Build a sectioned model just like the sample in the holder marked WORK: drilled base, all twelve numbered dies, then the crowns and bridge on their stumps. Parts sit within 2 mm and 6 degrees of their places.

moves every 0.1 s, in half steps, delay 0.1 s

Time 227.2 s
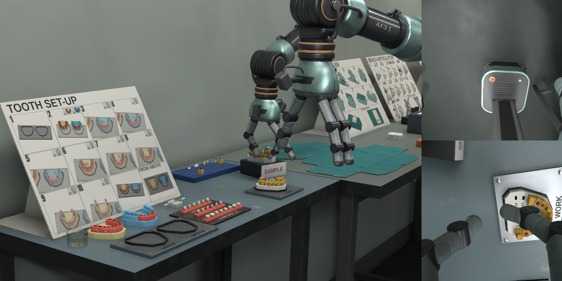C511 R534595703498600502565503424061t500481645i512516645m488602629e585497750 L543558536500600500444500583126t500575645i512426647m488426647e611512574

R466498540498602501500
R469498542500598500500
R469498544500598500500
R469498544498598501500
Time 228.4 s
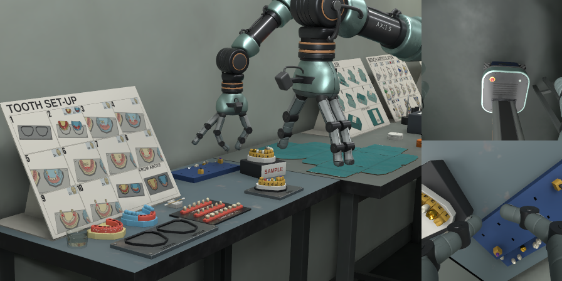C511 R516596733502600501400502492061t500481645i512516645m488602629e568482754 L543558536500600500444500583126t500575645i512426647m488426647e612512574

R487500552501598502500
R487500552501598502500
R488504554501598502500
R491512555501594502500
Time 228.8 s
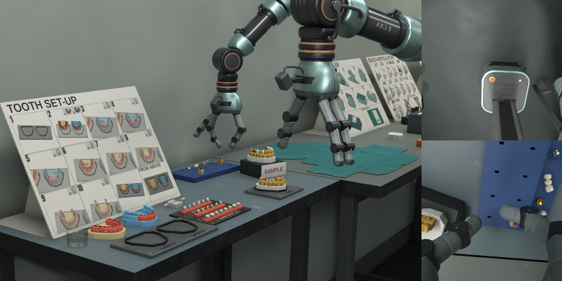C511 R512597744501600500421501561061t500481645i512516645m488602629e567482754 L543558536500600500444500583126t500575645i512426647m488426647e612512574

R495520549501584502500
R497526537501566502500
R500528523501542502500
R502518510501520502500
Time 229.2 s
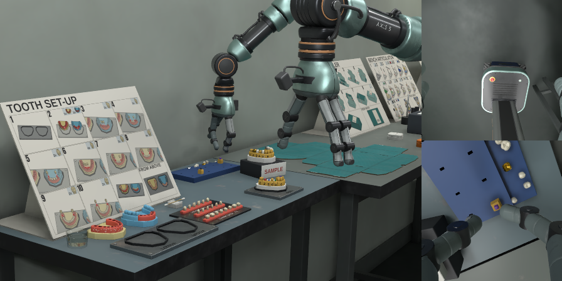C511 R511603752500600499459501591061t500481645i512516645m488602629e569489751 L543557536500600500444500583126t500575645i512426647m488426647e612512574

R503504501503506501500
hold
hold
R503508501
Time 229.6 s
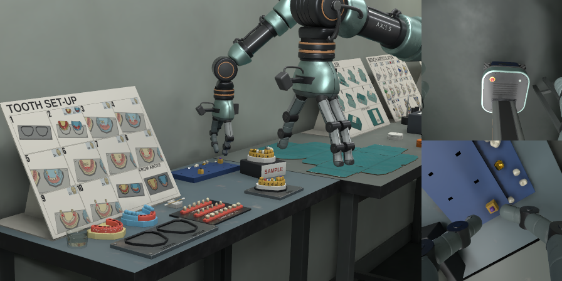C511 R511603753500600501462500592061t500481645i512516645m488602629e569490750 L543558536500600500444500583126t500575645i512426647m488426647e612512574

R503520501
R502524499
R502518499500500500500
R504514499
